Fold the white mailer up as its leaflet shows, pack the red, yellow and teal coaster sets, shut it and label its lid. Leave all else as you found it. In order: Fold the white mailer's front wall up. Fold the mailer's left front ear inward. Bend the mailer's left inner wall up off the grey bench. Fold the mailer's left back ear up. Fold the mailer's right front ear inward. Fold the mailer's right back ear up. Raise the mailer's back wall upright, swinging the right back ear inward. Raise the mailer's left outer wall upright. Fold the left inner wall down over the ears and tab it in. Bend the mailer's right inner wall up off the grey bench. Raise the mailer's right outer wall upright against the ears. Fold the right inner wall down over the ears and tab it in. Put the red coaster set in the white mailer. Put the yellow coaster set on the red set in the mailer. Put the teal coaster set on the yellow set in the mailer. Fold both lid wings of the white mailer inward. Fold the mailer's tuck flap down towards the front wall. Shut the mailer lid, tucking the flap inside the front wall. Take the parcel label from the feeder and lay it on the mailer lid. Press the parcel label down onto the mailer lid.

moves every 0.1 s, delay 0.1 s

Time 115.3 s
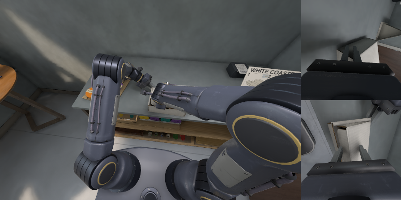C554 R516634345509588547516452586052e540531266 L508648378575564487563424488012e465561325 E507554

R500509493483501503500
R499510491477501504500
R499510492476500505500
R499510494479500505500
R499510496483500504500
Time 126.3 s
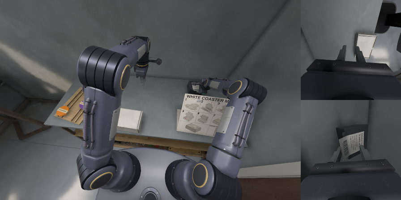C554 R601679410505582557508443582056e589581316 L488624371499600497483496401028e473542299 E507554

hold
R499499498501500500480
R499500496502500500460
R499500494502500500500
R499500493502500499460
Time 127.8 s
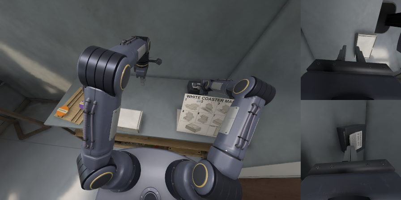C555 R601672407506578562507438578000e589573311 L488624371499600497483496401028e473542299 E507554

R493442496507499500500
R488439493513496499500
R483439490518494499500
R478443487519493500500
R473445484519492500500
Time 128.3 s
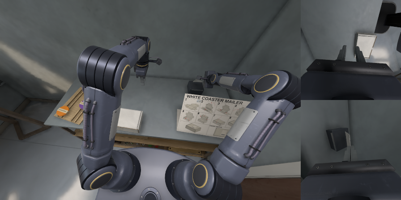C554 R595643404503563577503423563000e592556294 L488624371499600496483496401028e473542299 E507554

R465452478515493500500e507480465
R458459473511494500500
R452468469508494500500
R450476468507494500500
R449482466506495501500
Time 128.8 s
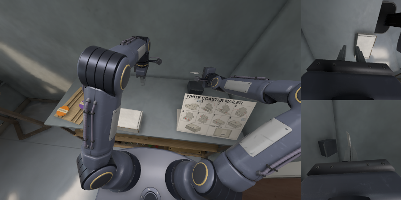C554 R576622391493545589496411545000e589544278 L488624371499600496483496401028e473542299 E507554

R447485465506496501500
R446490465504500501500e478486488
R448496466501505500500e474487494
R448502465499510500500
R450506466498513500500
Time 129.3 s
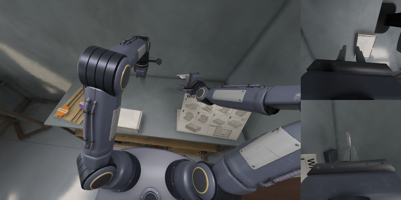C554 R551616375491538592497408538000e580537272 L488624371499600497483496401028e473542300 E507554

R450510465497514500500
R451510466497513500500
R461508472498511500500
R471506479499508500500
R485503488
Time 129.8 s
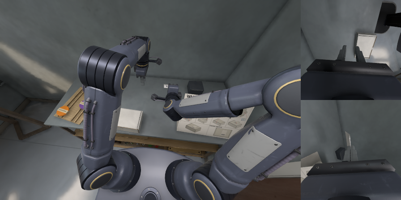C554 R527621358512542590505409541000e561535279 L488624371499600497483496401028e474542300 E507554

hold
R500500499
hold
hold
R500499499500501500500
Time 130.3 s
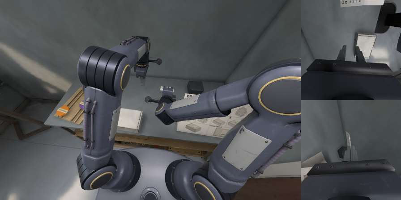C554 R523622355515542590507409541000e557535281 L488624371499600497483496401028e474542300 E507554

B499503500
B495511500
B490523500
B486534501
R496499498 B482544501
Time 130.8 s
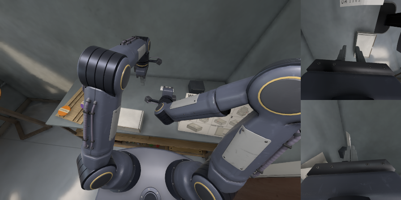C554 R522622355515542589508409541000e553535280 L487624371499600496483496401028e470542298 E507554

B478552501
B475558501
B475560501
B475561501
B475559501
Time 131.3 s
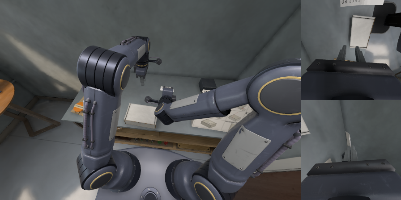C554 R523622355515542589507409541000e557535281 L488624371499600497483497401028e474542300 E507554

B477555501
B480548501
B484539501
B488527501
B493515500
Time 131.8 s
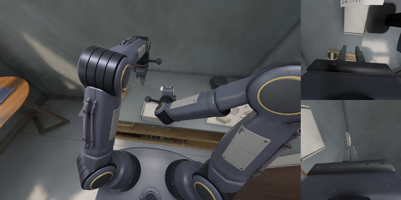C554 R523622356516542589507409541000e558535281 L488624371499600497483497401028e475542300 E507554

hold
hold
hold
hold
hold
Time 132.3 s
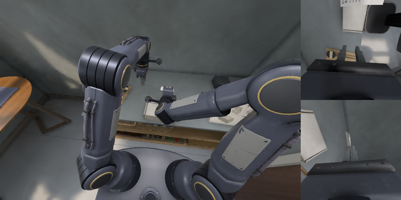C554 R523622355516542589507409541000e556535281 L488624371499600496483496401028e473542299 E507554

hold
hold
hold
R500502499 L500502499
R500507499e500508501 L500507499e500508501
R500514499e501515499 L500514499e500516501
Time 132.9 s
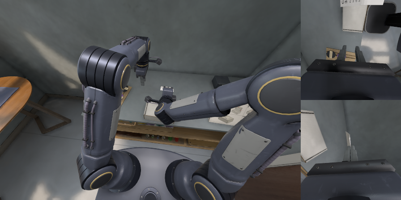C554 R523622355515542589507409541000e556536281 L488624371499600497483496401028e474543300 E507554

R500519499e501521499 L500519499e500522500
R500522499e499522502 L500522499e501522501
R500526499e497523505 L500526499e501522502
R500524499e498522504 L499524499e501522502
R500521499e499521501 L499521498e500521501
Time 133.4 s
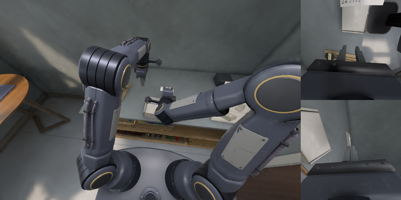C554 R523624355516542589507409541000e556537282 L488626371499600497483496401028e474543300 E507554

R499520498e500521500 L500520498e500521500
R499520498e501521500 L500519499e500522500
R500520499e501522500 L500519499e500522501
R500520500e500522500 L500520499e500522501
R500520499e500521500 L500521499e500522501
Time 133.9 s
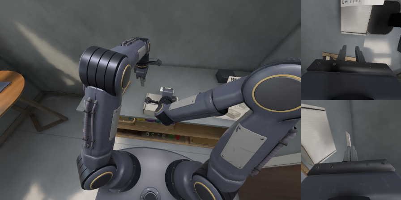C554 R523623355516542589507409541000e556537282 L488625371499600497483496401028e474543300 E507554

R500521499e500522501 L500522499e501522501
R500520499e500521500 L500520499e501521501
R500520499e500521500 L500519499e500522500
R499520499e500521500 L500519499e500521501
R500520499e500521501 L500520499e500522501
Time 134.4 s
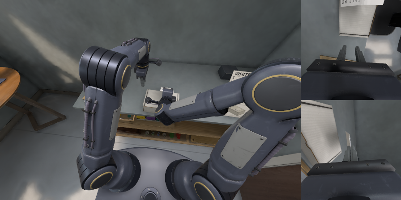C554 R523623355516542589507409541000e556536282 L488625371499600497483496401028e474542300 E507554

R500521499e500522500 L500521499e500522501
R500518499e502521498 L500518499e500522500
R500514499e504519495 L499514499e500521499
R500507499e503512496 L500507499e500513499
L500502499
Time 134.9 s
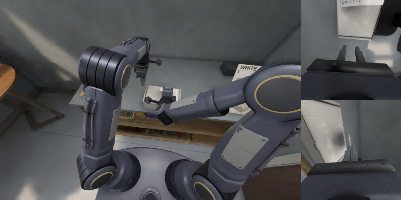C554 R523622355516542589507409541000e557536281 L488624371499600496483496401028e474542300 E507554

hold
hold
hold
hold
R498507498 L508501498
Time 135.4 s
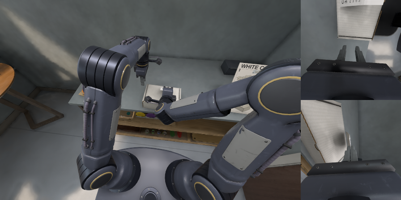C554 R523622355516542589507409541000e557535281 L488624371499600497483496401028e474542300 E507554

R497514496500501500500 L518502496
R497518494 L530503495
R498518493 L539503493
R498518492 L543504492
R499517492 L542505492e523510499
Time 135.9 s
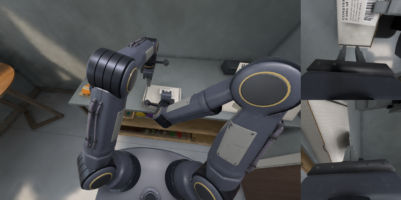C554 R522628354516542589508409541000e552538286 L499625370499600497483496401028e479543299 E507554

R499515493 L542507493500501499500e524511500
R499513495 L541510493
R499509497 L534518492
R499507498 L527527492
L515526494
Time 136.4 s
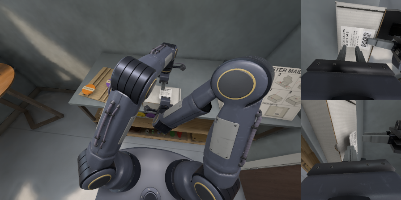C554 R521636351516542589508409541000e546542293 L520631366499600497482496402028e490549299 E507554

R500500498500500500510 L505521497
R500499498500500500508 L500513499
R499499499 L499509500
R499499499
hold
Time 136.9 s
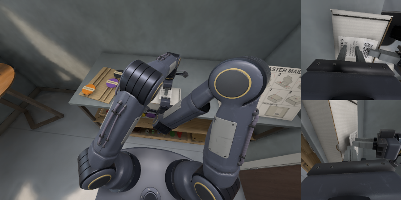C554 R521637351517542589508409541006e546542294 L524640365500600497482497402027e493552301 E507554

R499499495
R498497490 L499504499
R496495480 L499498499
R498492474500502501540 L499490497
R511486473501509505540 L497485489
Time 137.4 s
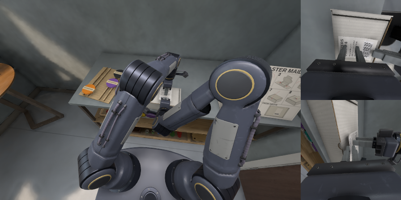C554 R521636345516542589508409542007e545540290 L524639365499600497482497402028e493551300 E507554

R528479476501518509540 L496484480e495487483
R545476487501523512540 L496494477e497489483
R556475497502524513540 L497504479e499492487
R562476504502524513534 L497512488
R561476505502523512500 L498515495
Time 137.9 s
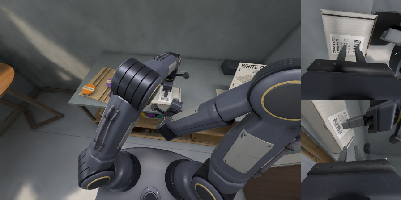C554 R540625339537545581537413532038e562533273 L522636356500600497482497402028e491546293 E507554

R550480504501519510500 L499513499
R537485502501514507500 L499508499
R519492501 L499505499
R506497500500502501500
hold
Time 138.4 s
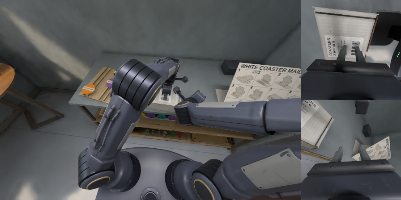C554 R560617341550550571555419519050e572532263 L522640356500600497482497402028e491547294 E507554

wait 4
R500500500
hold
hold
hold
L498494499
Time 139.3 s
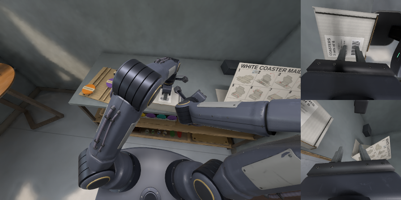C554 R560617341550550571555419519050e572532263 L522640356500600498482498402028e491547294 E507554

L493483501499500500523
R499499499 L476475506
L458476510
L448481512e474488502
L446484513e475491502
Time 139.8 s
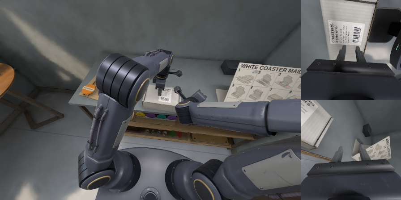C554 R560617341550550571555419519050e572532262 L508630360500600497482497402045e482542294 E507554

L446486514e475492504
L445486514e474494505
L445486514
L447486513
L456488511
